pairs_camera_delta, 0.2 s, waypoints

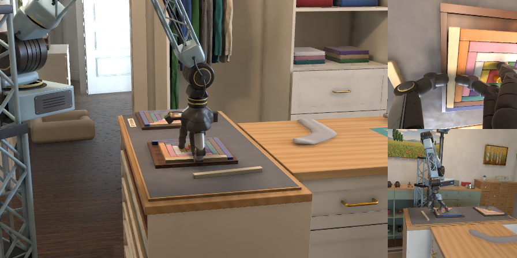R 7 91 1751, -2 93 36, -17 -36 92, 12, tips 0 -20 158, 30 105 171, 0 16 160, -30 106 171. Base. Camera 575, 0 -97 -26

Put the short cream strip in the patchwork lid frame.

position x=-1 y=-5 z=+0 rotation rx=-0.2 ry=+0.0 rz=+0.1 grip=-2 index index_x=+0 index_y=+0 index_z=+0 ring ring_x=+0 ring_y=+0 ring_z=+0 | base forward=+0 left=+0 turn_left=+0.0
